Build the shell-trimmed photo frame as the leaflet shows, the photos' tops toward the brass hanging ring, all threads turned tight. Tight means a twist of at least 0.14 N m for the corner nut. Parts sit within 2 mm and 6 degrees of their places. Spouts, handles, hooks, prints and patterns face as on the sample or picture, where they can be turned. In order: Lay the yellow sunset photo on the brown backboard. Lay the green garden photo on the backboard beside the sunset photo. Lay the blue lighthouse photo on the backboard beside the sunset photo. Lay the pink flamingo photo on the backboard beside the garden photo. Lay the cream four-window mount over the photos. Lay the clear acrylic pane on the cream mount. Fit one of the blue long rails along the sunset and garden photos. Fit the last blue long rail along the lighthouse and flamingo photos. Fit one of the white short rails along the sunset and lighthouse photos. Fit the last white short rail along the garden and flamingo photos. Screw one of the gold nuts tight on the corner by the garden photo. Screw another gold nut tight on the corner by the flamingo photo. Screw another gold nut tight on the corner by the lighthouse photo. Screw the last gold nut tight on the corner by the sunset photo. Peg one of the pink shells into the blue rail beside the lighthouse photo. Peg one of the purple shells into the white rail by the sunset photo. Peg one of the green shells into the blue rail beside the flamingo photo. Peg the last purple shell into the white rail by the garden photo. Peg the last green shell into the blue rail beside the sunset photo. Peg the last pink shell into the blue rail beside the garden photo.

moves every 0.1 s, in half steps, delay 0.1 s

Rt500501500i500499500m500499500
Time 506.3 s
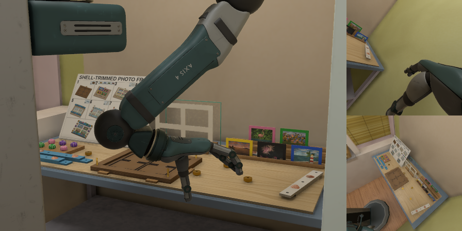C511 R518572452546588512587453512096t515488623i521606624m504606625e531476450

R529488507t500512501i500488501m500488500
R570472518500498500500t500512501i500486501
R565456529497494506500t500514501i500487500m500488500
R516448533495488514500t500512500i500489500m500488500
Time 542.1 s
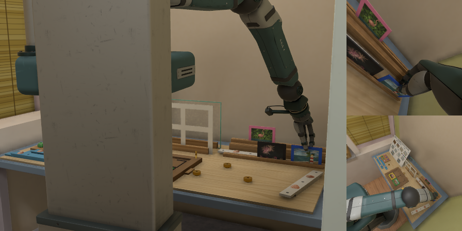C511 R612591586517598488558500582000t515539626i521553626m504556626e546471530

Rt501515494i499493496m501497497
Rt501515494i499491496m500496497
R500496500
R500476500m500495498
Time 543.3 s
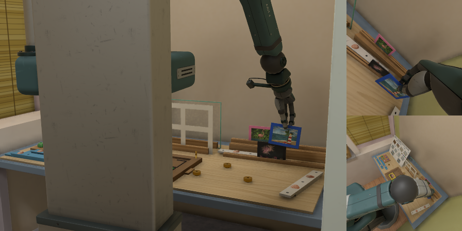C511 R585571582503599484556512582000t515542624i521554625m504556625e534441530

R357504533483492525500
R357506533483492522500
R356506534481490521500
R356508534480490519500
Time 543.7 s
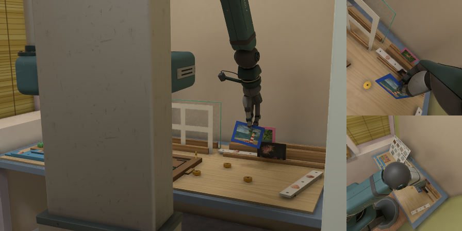C511 R560571587489596474550528582000t515542624i521554625m504556625e525439536

R356510537478490518500
R356516543477488517500
R359520546477488514500t502513495
R361526547475488513500
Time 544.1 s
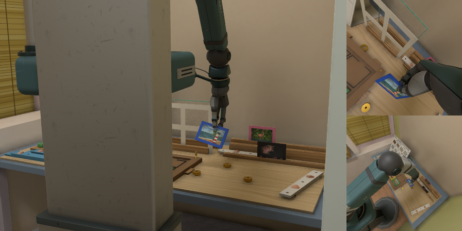C511 R527573594479588457537548580000t515542624i521554625m504556625e509442547

R364530550475488510500
R365534551475488507500
R367536552475490504500
R367536552473490503500
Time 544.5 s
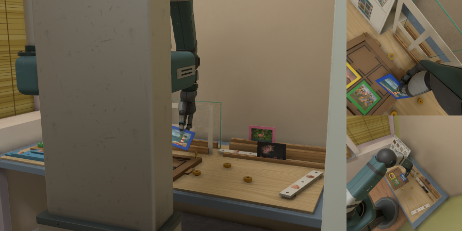C511 R499579604479577440527564572000t515542624i521554625m504556625e493457557

R374536550475490501500
R388538544477492498500
R410540537483494498500
R449540521490496499500
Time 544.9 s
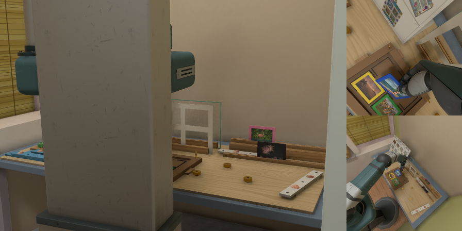C511 R473587613483565426523576561000t515542624i521554625m504556625e479483561

R482538508
R501524501
hold
hold
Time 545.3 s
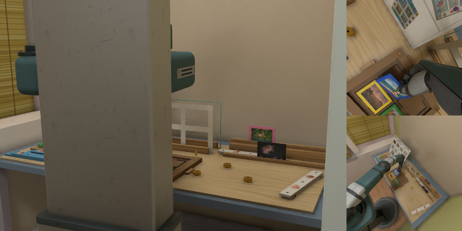C511 R469593615485563424522578559000t515542624i521554625m504556625e477493560

hold
hold
R501500501
R503500503
hold
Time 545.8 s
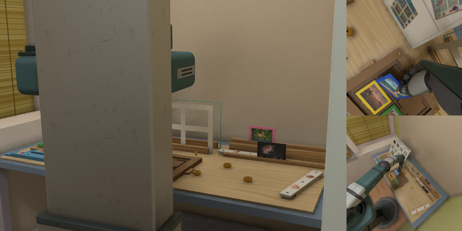C511 R469593615484563424522577559000t515542624i521554625m504556625e477493560

hold
hold
R505502507499504499500
R508506512499506499500
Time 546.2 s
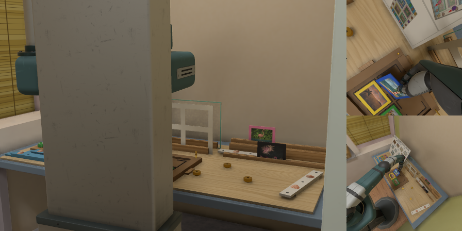C511 R470593615484563424522577559000t515542624i521554625m504556625e478495559

R508510510499506499500
R503508503
R501506499
R503502500
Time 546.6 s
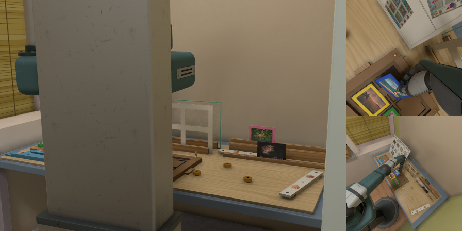C511 R471594617482562424525578558000t515542624i521554625m504556625e478502558

hold
hold
hold
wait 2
Rt501506498i500495498m500498499
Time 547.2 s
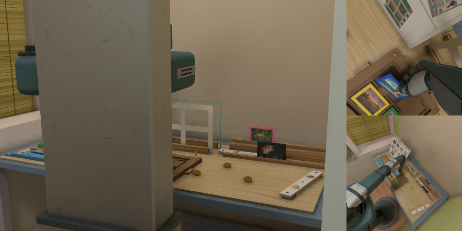C511 R471595617482562424525578558000t515542624i521554625m504556625e479503557

Rt500499500i500499500m500499500
Rt500498500i500502500m500502500
Rt500497500i500504500m500505500
Rt500494500i500506500m500506500
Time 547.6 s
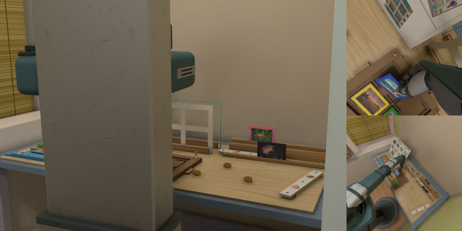C511 R471595617482562424525578558002t515539625i521555626m504557625e479503557

Rm500504500
Rm500500501
Rm500499500
hold
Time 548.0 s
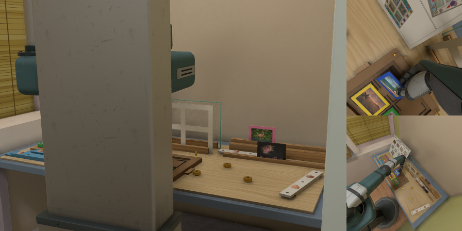C511 R471595617482562424525578558012t515534625i521561626m504561625e479503557

Rm500499500
R501498501503502500500
R505496507508506500500
R506494505514510499500
R506498503518510498500i500499500
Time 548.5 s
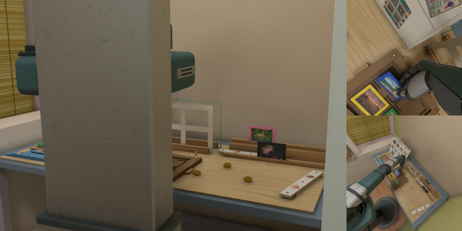C511 R471594618480565427527575560012t515533625i521561626m504560625e479494560

R501502499520512499500
R500504497520512499500
R498504496520512499500
R500506494518510500500
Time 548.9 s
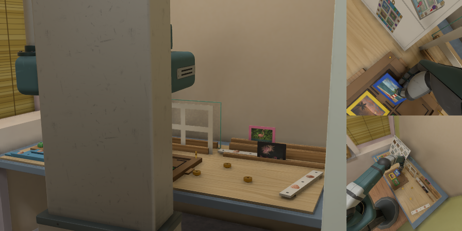C511 R472595618475575438533566567012t515533625i521560626m504560625e479479561

R500512494514508499500
R500522497508506500500
R501520501
R503508506501502501500
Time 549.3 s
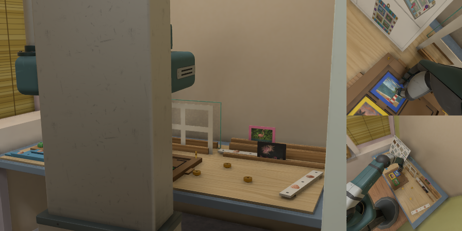C511 R471598617473580446536561571012t515533625i521560626m504560625e479476561

R506484508
R506464508500502500500
R503464506
R501480501500500500500
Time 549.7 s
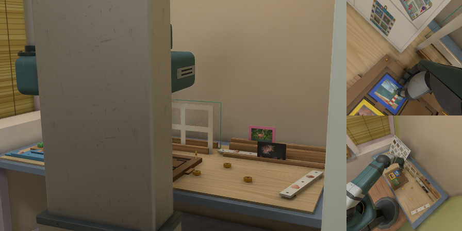C511 R472595619472580447537560570012t515533625i521560626m504560625e480474561

hold
hold
R504504498506502500500
R508506494513502501500
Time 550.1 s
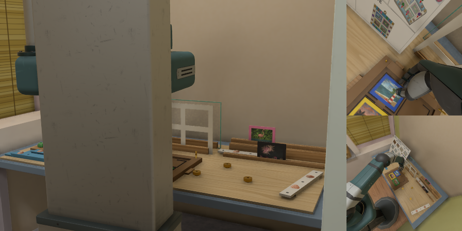C511 R473594619472580447537560571012t515533625i521560626m504560625e480473561

R512506489518502500500
R513508485521502500500
R515508486521504500500
R515510486521504500500
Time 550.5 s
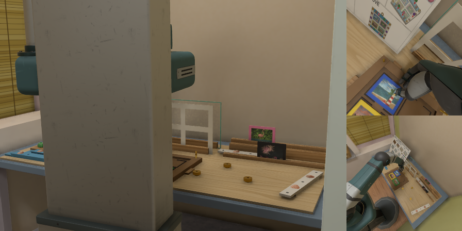C511 R475595617471586459539550577012t515533625i521560626m504560625e482466560

R515510486523502499500
R513510485523502499500
R511512488520502499500
R511516491516502501500
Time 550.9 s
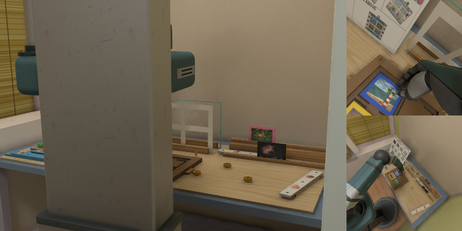C511 R477597615471591472540539583012t515533625i521560626m504560625e483463559

R507518495508502500500
R503518497
R501512499
R500504500
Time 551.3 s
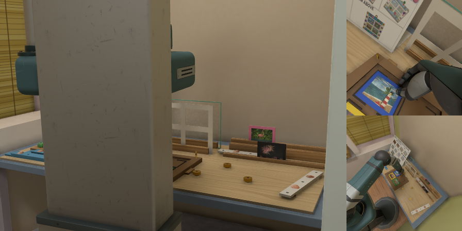C511 R479601614471593478541533585012t515533625i521560626m504560625e484465559

R498502496
R495502493m500502501
R494500492m500503501
R494500492500498500500
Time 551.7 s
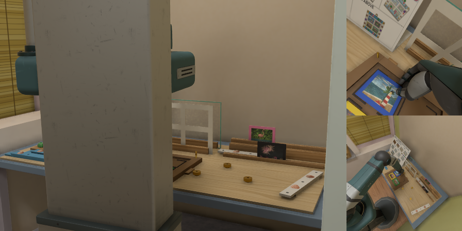C511 R479601614471593479541533585011t515533625i521560626m504559625e484465559

hold
R498500496500500500500
R499490499
R500478500
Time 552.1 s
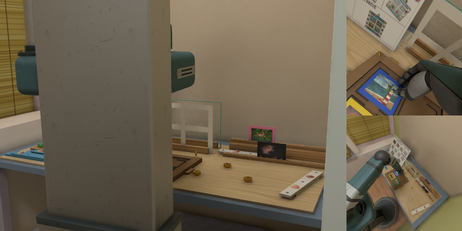C511 R478601613471593479541532585012t515533625i521560626m504561626e483464559

R500472500m500499500
R500476500
R500486500
R500494500
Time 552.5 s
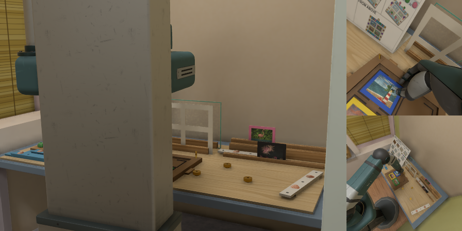C511 R478596613471593479541532585012t515533625i521560626m504561626e483459558

hold
hold
hold
hold
R500478500t500495500i500505500m500505500
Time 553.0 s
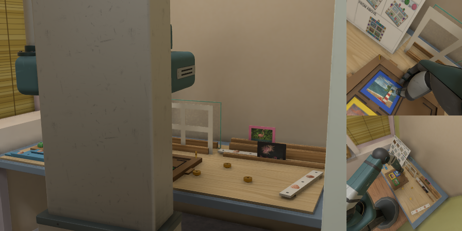C511 R478596612471593479541532585012t515533625i521560626m504560626e483459558

R510458498
R545450489504502498500
R582458477508504494500
R613466470510506492500
